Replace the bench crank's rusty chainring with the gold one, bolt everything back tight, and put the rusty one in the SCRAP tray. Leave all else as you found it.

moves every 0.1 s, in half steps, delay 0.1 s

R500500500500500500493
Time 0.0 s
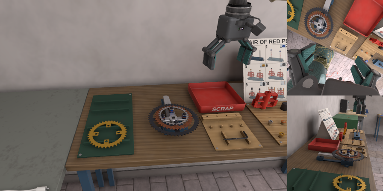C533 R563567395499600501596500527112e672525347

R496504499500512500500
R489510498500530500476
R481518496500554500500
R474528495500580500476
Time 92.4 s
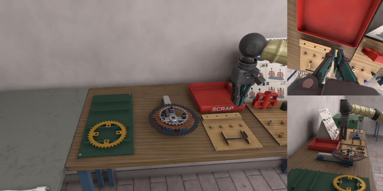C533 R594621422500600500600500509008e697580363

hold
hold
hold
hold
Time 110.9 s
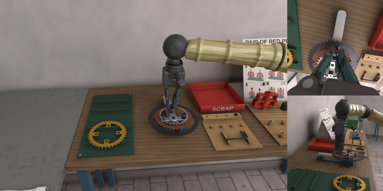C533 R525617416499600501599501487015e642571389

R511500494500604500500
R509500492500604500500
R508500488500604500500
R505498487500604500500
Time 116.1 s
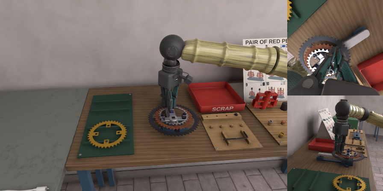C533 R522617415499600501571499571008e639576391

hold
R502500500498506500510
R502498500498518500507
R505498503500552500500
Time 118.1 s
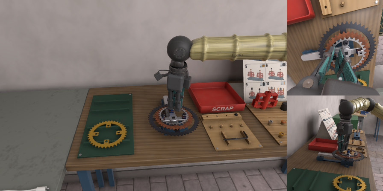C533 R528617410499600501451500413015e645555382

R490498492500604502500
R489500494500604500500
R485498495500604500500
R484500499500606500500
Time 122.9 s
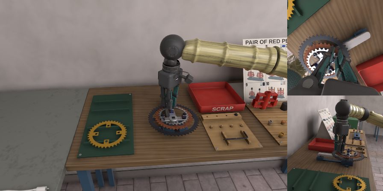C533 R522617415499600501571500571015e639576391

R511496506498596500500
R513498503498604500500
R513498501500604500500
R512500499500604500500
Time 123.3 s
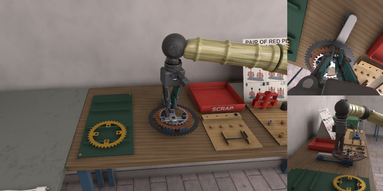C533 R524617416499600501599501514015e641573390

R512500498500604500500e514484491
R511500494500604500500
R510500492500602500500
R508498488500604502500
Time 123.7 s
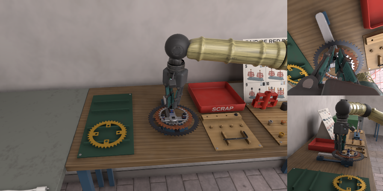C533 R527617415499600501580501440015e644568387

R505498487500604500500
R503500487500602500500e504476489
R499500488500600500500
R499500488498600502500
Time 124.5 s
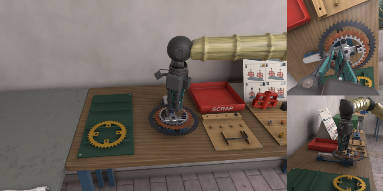C533 R527617410499600501441500419015e645555381

R491498494498604500500
R487498495500604500500
R485500497500604500500
R486500501500606502500e478464484
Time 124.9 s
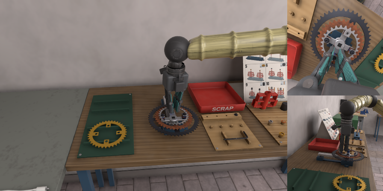C533 R525617408499600501401500485015e641547378

R486500503500608502500e478464482
R489500504500608500500e473460479
R489498506500610500500e471458478
R490498510500612500500e470458476
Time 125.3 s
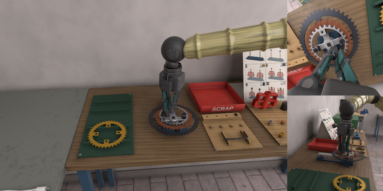C533 R522617409499600501421499561015e636538374

R492500510500588500500
R497500505500542500500
R500500500500508500485
R502500498500496500500
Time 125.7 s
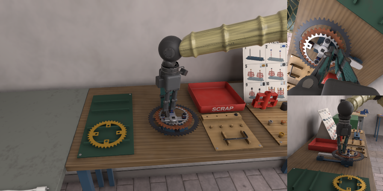C533 R520617411499600501470499595015e631532370

R501502496500468500500
R504502491500424500500
R508502490500396500500
R510502492500388500500
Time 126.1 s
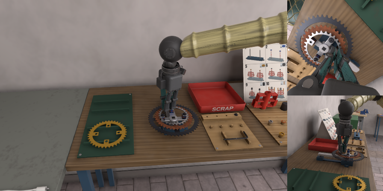C533 R521617410499600501446499584008e633534372

R511502496500388500500
R512502498500388500500e530550524
R513502501500390500500e527548523
R511502504500392500500e525546521
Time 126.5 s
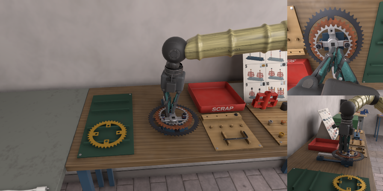C533 R524617408499600501401499516008e639544377

R512502508500394500500
R510502510500394500500
R509502512500394500500
R505502513500394500500
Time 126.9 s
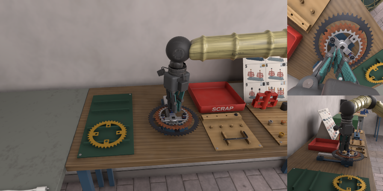C533 R527617409499600501419500441008e644552380

R503502514502394500500
R499502515502396500500e505538515
R497502515500398500500
R495502515500398502500
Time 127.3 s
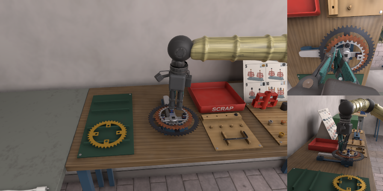C533 R529617411500600501485501401008e646560383

R491502514500400502500
R490502512502400500500
R488500511502398502500
R486500509500396502500e491532514
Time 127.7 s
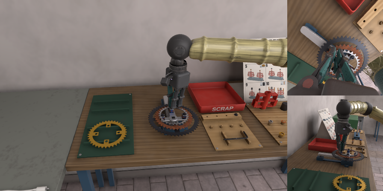C533 R528617414500600501557501418008e645565386

R485500505500394500500e487532515
R482500504500394500500e486528513
R484500499500396502500
R483500497500396502500
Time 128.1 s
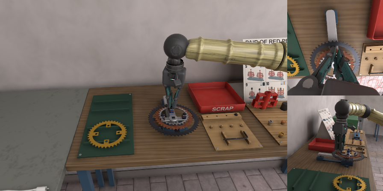C533 R525617416500600501598500482008e642571389

R485500495500394502500
R486496493500394500500
R490496492500412500500e491522508
R495496495500452500500e495514505
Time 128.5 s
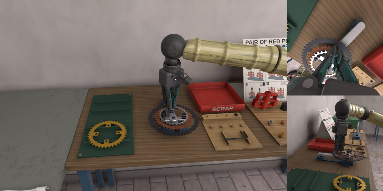C533 R523617415499600501582500557008e640575391

hold
hold
hold
R502482502
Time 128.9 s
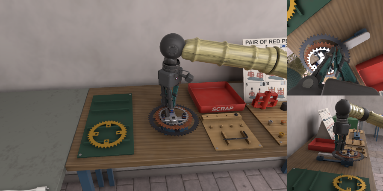C533 R522616414499600501568500573008e639577391

R513466501500504500500
R541472501500514500500
R575488507500526500500
R604498511500534500500
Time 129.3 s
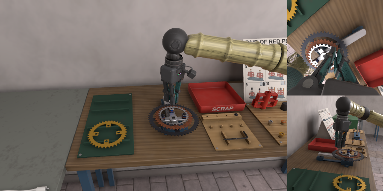C533 R526612415499600501572500570008e643575390

R617500510500540500500e604512468
R619498510500542500500
R621498511498542498500
R623498511498540498500
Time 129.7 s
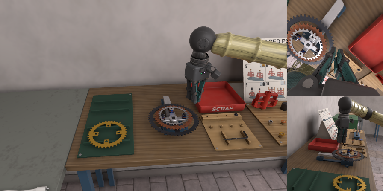C533 R550611417498600502588501547008e664576383

R619500510500540498500
R606504508500538498500e579520457
R590512508500532498500
R559536506500520498500
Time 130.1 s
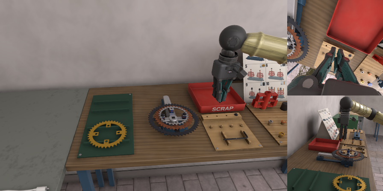C533 R576612419499600501598501518008e684579372

R527556502500508500500
R506564501500502500500
R500556498
R498532498
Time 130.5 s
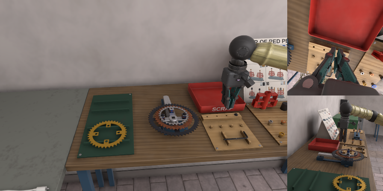C533 R584622420499600501600501509008e692584369

hold
hold
hold
R500500500
R498504500
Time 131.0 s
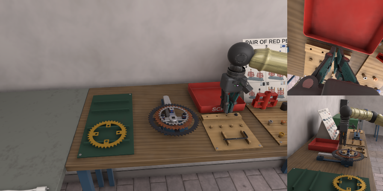C533 R584626420499600501600501509008e692586369

R498508500
R498510500
R500510500
R500510498
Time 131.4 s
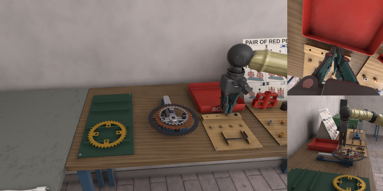C533 R584628420499600501600501509008e692586369

R500510498
R498510498
R498508500
R500504500
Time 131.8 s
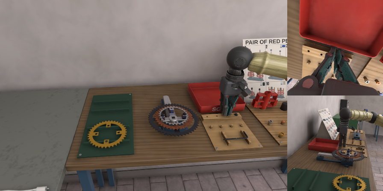C533 R584631420499600501600501509008e692587369

hold
hold
hold
R498498498500500500510
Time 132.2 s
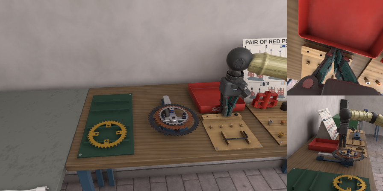C533 R584631420499600501600501509008e693587369

R500498498500500500507
R500498500
R500494500
R498472500
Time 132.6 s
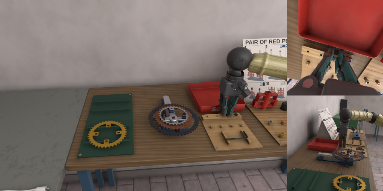C533 R584631420499600501600501509015e693587369

R498448498e494486501
R498432498e492482502
R498432498500504498500
R491446496500516498500
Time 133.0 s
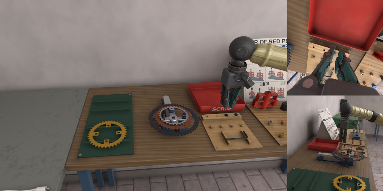C533 R584619420499600501600501508015e692584369

R478464492500532500500
R463484489500558500500
R450496486500582500500
R443500483500592500500e465478518
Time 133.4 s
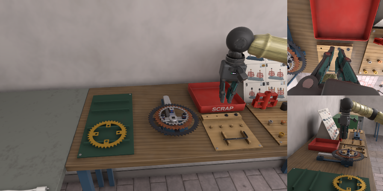C533 R578613418499600501597501475015e688579370

R443498481500592500500e465480518
R445500483500592500500e463476516
R445500483500592502500e462474514
R445500483500592502500e462472512
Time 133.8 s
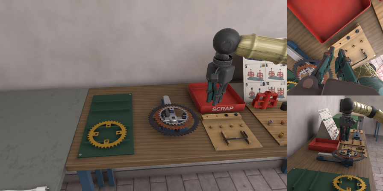C533 R566613415500600501558501418015e679573374

R443498481500592502500e460472513
R443500481500594500500
R443500483500596500500
R443498483500596500500
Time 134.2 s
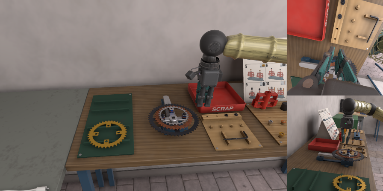C533 R554613411500600501491501400015e670567377

R443498481500596502500e454464506
R443498481500596502500e452468506
R443500481500596502500e450466505
R441500482500596500500e447460501
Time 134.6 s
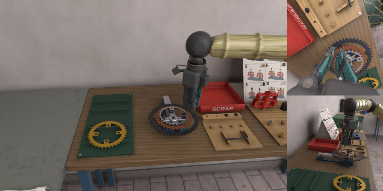C533 R541613407499600501427500431015e660559378

R441498482500598500500e445458499
R441500482500598502500e446460497
R443500481500598502500e445456493
R441500480500598500500e441454490
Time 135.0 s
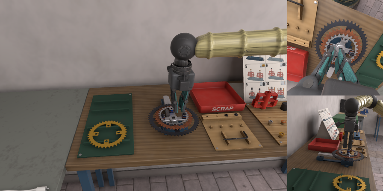C533 R528613403499600501400499498015e648550378

R441498482500598500500e438454487
R443498483500596500500e439456484
R450498484500586502500e446460485
R463498488500564502500e461470488
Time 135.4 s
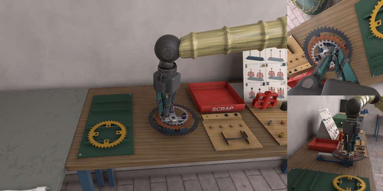C533 R516613399500600501424499565015e634540375

R478500492500540500500e476482491
R489500498
R498500498500504500500
hold
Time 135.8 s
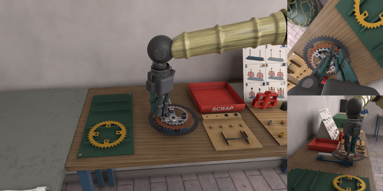C533 R511613398499600501443499582015e627535373

hold
hold
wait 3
R500510500
R500520500
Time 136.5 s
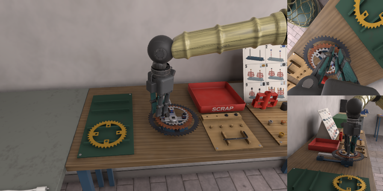C533 R511613398499600501443499582015e628535373

R500524500
R500520500500500502500
R500512500
hold
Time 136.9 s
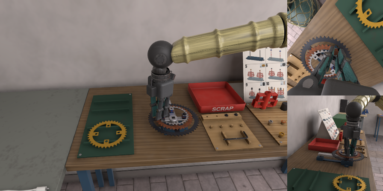C533 R511618398499600501443499582015e628537374

hold
R500500500500500500485
hold
hold
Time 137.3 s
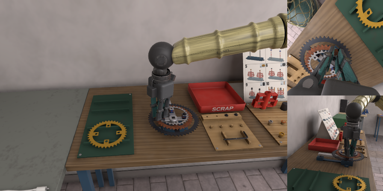C533 R512618398499600501443499582009e628537374

hold
hold
hold
R500502500500492500500
R500502498500484500500
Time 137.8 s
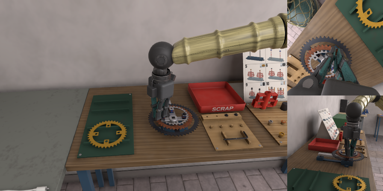C533 R512618398499600501442499582008e628537374

R502502498500476500500
R502502498500468500500
R503502497500454500500
R505502497500440500500
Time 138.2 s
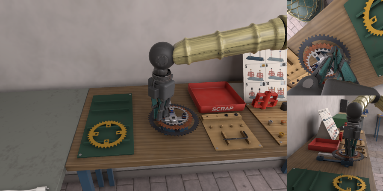C533 R512618397499600501427499568008e629539376

R507502496500420500500e519538521
R511502496500402500500e523546524
R512502499500394500500e521544522
R513502501500394500500e521546522
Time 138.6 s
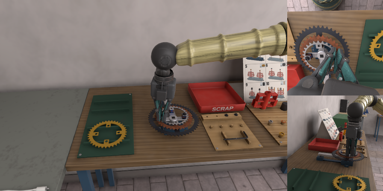C533 R514618397499600501401499512008e633546379

R513502505500394500500
R512502508500396500500
R510502510500398500500
R508502510500398500500
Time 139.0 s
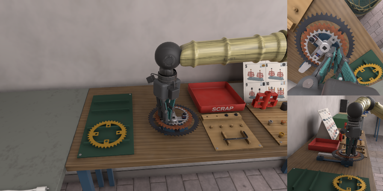C533 R517618397499600500422499438008e637554383

R505502513500398500500e510540516
R503502514500398500500e506544517
R501502514502398502500
R499502515502398502500
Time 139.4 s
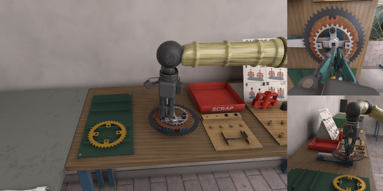C533 R519618400499600500486500401008e638563387

R497502515502398500500
R493502514502398500500
R490502512502398500500e490530512
R490502510502398502500e490532512
